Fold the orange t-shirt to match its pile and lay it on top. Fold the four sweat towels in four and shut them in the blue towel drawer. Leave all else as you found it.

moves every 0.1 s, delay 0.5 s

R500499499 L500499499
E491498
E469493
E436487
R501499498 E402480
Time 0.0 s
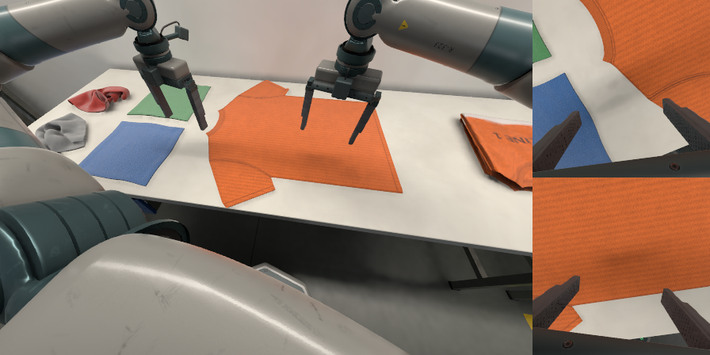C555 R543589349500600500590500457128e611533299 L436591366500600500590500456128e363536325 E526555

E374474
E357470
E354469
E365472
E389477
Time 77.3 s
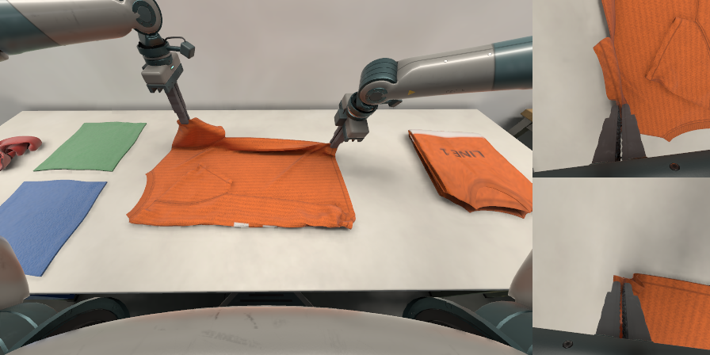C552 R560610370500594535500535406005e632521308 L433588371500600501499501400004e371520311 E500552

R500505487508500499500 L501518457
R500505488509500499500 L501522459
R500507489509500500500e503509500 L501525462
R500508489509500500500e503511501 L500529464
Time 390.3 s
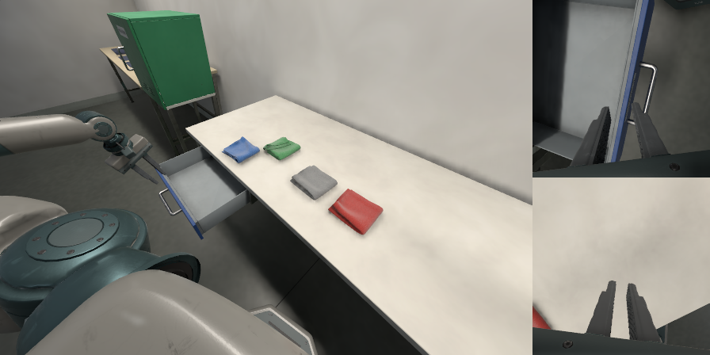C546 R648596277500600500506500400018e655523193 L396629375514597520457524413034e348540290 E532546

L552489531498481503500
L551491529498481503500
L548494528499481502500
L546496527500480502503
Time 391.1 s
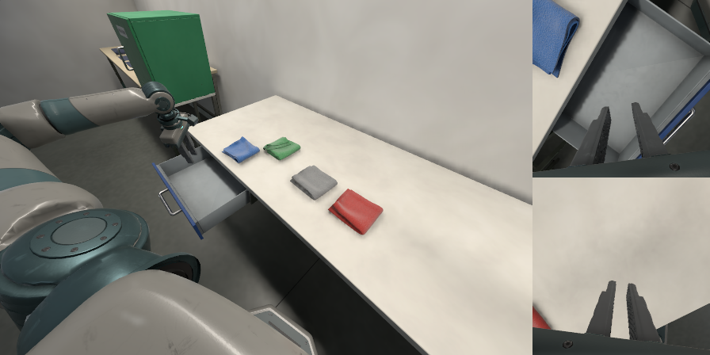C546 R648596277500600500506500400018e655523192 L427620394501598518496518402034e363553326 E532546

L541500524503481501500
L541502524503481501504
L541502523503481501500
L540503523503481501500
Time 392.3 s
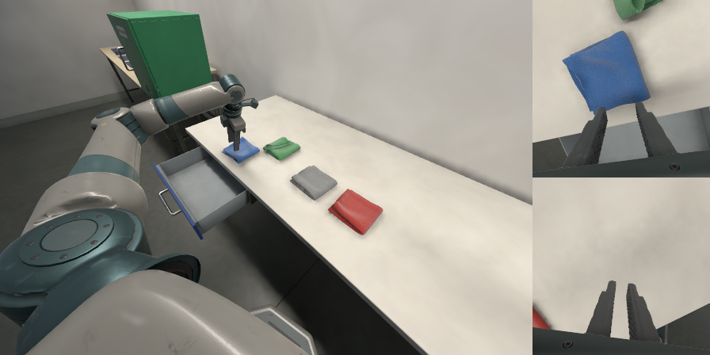C546 R647596277500600500506500400018e655523192 L465623417485597520554525419045e403568360 E532546

L502500501
hold
hold
hold
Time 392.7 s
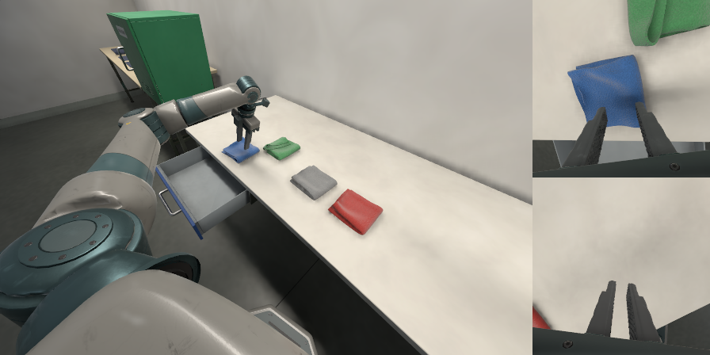C546 R647596277500600500506500400018e655523192 L473624422482596520564527428045e413569364 E532546

L502503499
L504507498
L508514498499500499500
L510520497498500498500
L508524498
L505526498498500498500
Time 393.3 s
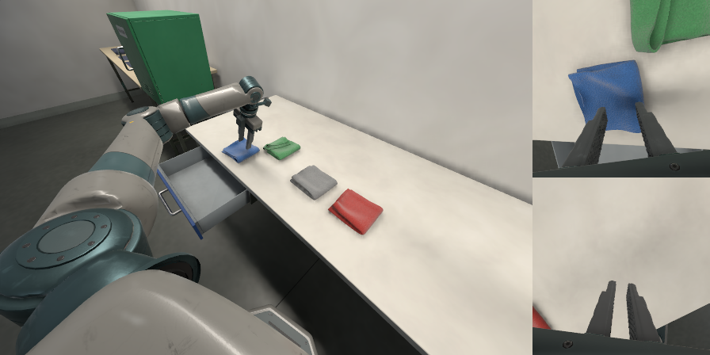C546 R647595277500600500506500400018e655523192 L474625422482596520565527429045e413569364 E532546

L502527498
L501527498
L501523499
L500518499
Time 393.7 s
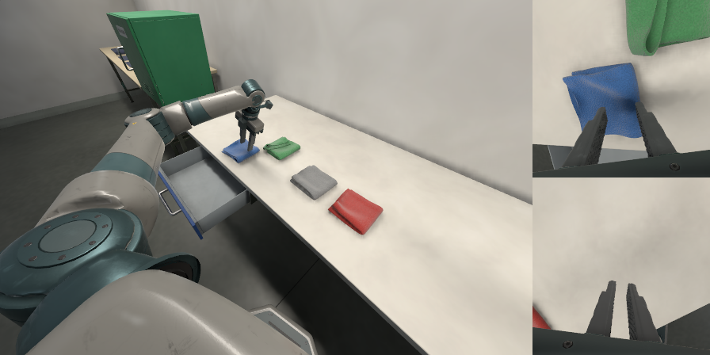C546 R647595277500600500506500400018e655523192 L476629422483597519565526428045e415572365 E532546

L500511499
hold
hold
hold
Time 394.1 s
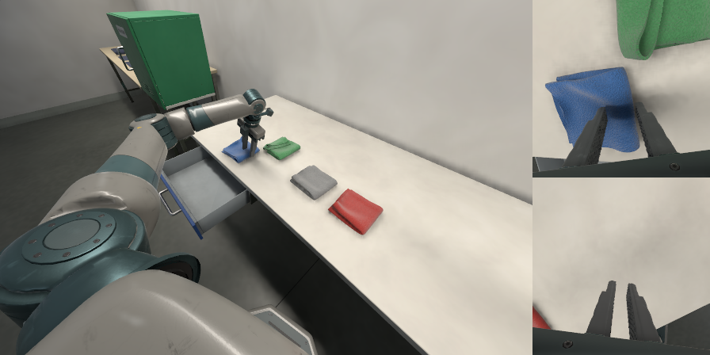C546 R647595277500600500506500400018e655523192 L477638422484597518565524428045e416575364 E532546

L498502500502500502496
L498503501503500503490
L497502502504500504500
L496502503505500504492
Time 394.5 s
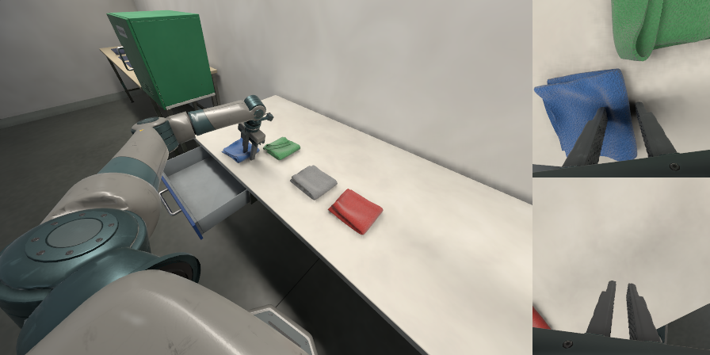C546 R647595277500600500506500400018e655523192 L477641422484597518565524428045e416576364 E532546

L495503504505500504500
L496502503505500505496
L495502504505500505500
L495502503505500505493
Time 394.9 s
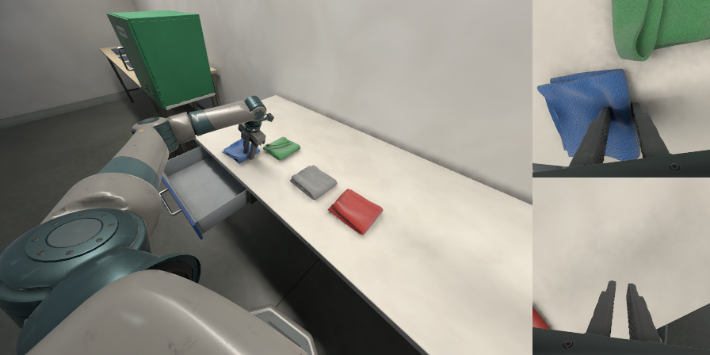C546 R647596277500600500506500400018e655523192 L477641422482596520565527429035e416577364 E532546

L494502504505500505500
L495502503505500504491
L495501503505500505491
L495502503505500504493
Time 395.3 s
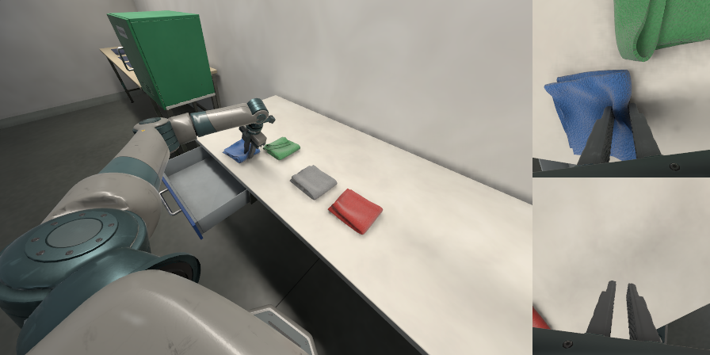C546 R647595277500600500506500400018e655523192 L476641423478594525563533430024e417577365 E532546

L496502502504500504493
L496503501502500502495
L497503500501500501495
L497504500500500500495
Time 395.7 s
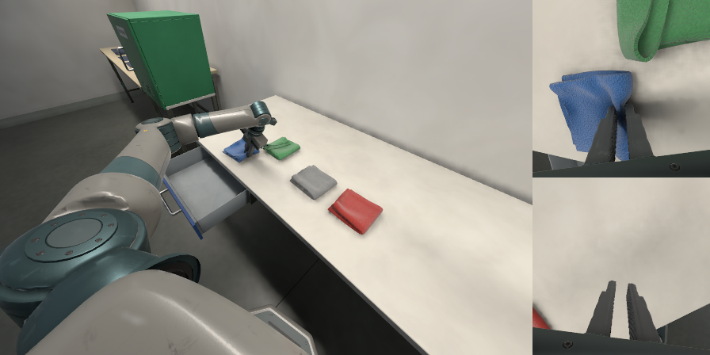C546 R647596277500600500506500400018e655523192 L475641424473592530562540432014e418577365 E532546

hold
hold
L496498501499500500500
L495491503498500499500
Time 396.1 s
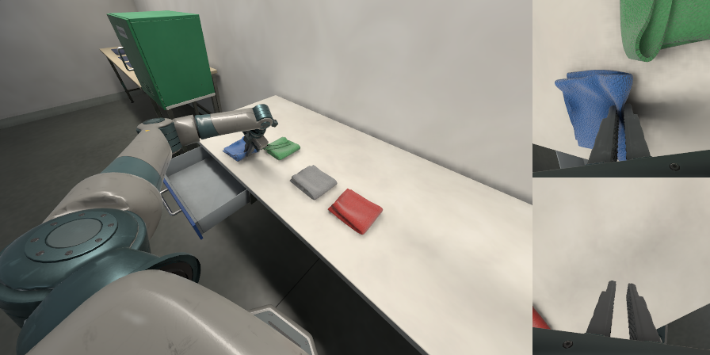C546 R647596277500600500506500400018e655523192 L475640425470589534560545434010e418577365 E532546

L493482506497500499500
L491473508497500498500
L488465510497500498500e495480502
L486459511498500498500
L484454512
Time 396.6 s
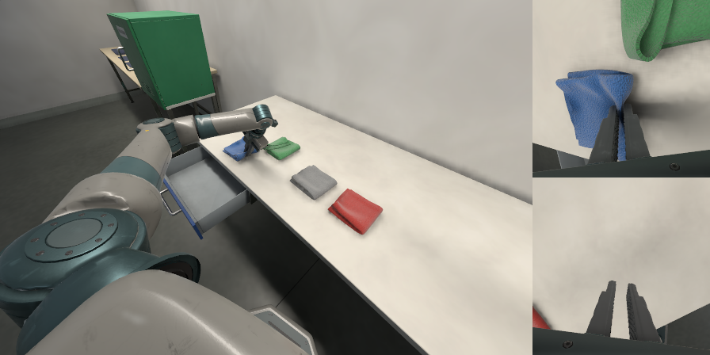C546 R647596277500600500506500400018e655523192 L474639425470589534560545434009e418577365 E532546

L483453513
L480454513
L477456512
L475462511
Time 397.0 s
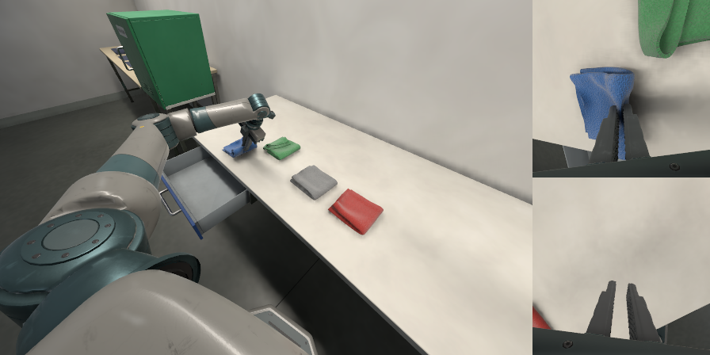C546 R647595277500600500506500400018e655523192 L471630428472591531561542433009e416572365 E532546

L473468509
L468475505
L463480502
L457483498
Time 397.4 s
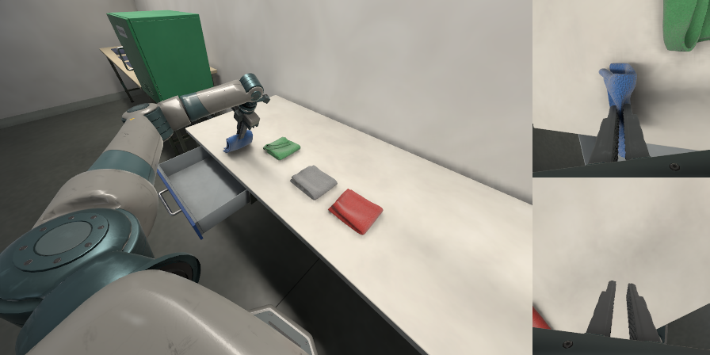C546 R647596277500600500506500400018e655523192 L466617432473591530561541432009e413565365 E532546

L452485495
L449488491
L449491489
L451494488
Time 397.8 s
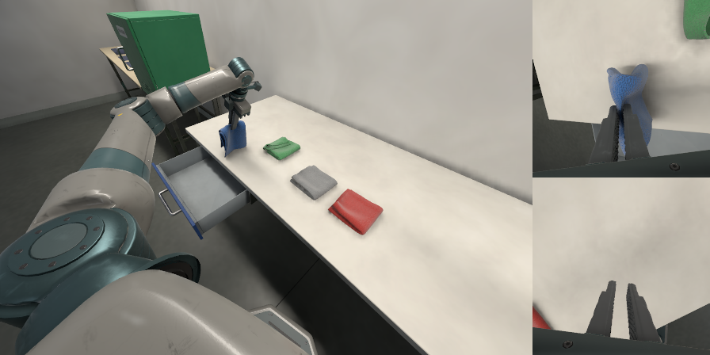C546 R647596277500600500506500400018e655523192 L455607435472591530561541432009e408562363 E532546

L453497487
L454500486499499500500
L455502485
L455505485
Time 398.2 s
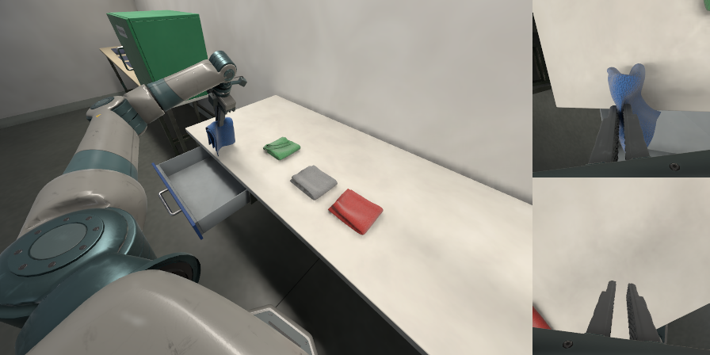C546 R647595277500600500506500400018e655523192 L442604433473591531561541432009e397560357 E532546

L456507485
L456509483
L457511483
L459512482
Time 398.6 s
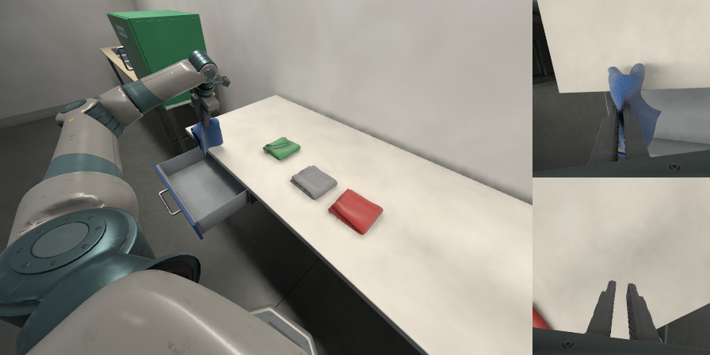C546 R647595277500600500506500400018e655523192 L427604429472591530562541433009e386559350 E532546

L462513483
L469512485
L475511487
L484507491
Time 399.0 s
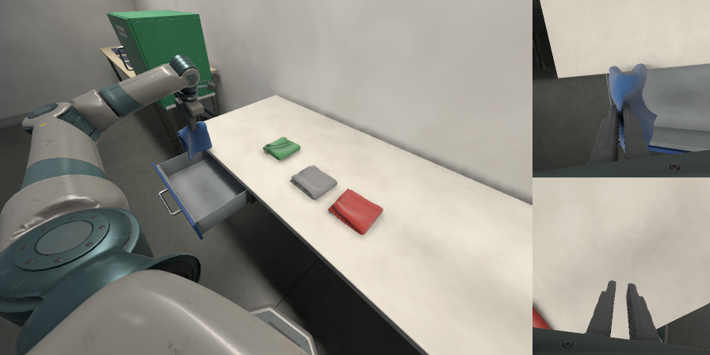C546 R648595277500600500506500400018e655523192 L414607424472591530562541433009e376558341 E532546

hold
hold
hold
hold
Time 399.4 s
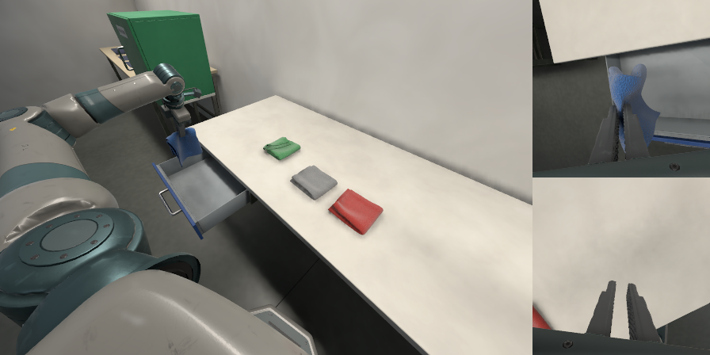C546 R648595277500600500506500400018e655523192 L403611420472591530562541433009e369556334 E532546

hold
hold
hold
L500498499
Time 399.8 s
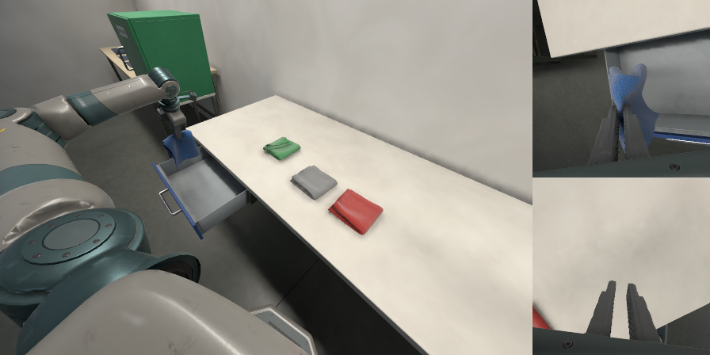C546 R648595277500600500506500400018e655523192 L401612419472591530562540433009e367555332 E532546

hold
hold
hold
hold
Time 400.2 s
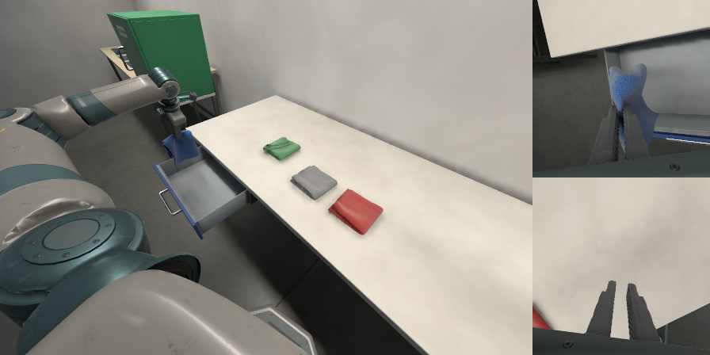C546 R648595277500600500506500400018e655523192 L401612419472591530562540433009e367555332 E532546

hold
hold
hold
hold
